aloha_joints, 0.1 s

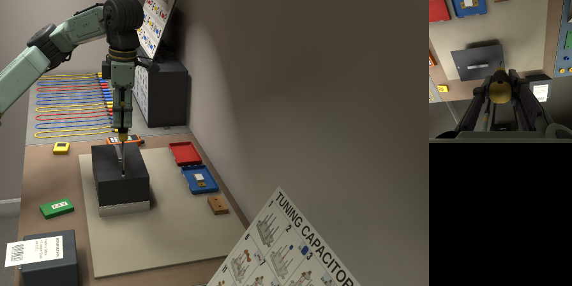R joints -51 113 59 104 -123 -112 121, 609 -54 292, -2 2 -100, -14 -99 -1, 31. Torso joints 617. Base. Camera 473 -1078 750, 31 84 -45, 95 -31 7
[-0.885, 1.972, 1.037, 1.823, -2.147, -1.959, 2.116, 0.26, 0.617, 0.000, 0.000, 0.000]

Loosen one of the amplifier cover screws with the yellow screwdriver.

[-0.918, 2.011, 1.068, 1.829, -2.178, -1.906, 1.832, 0.18, 0.617, 0.000, 0.000, 0.000]
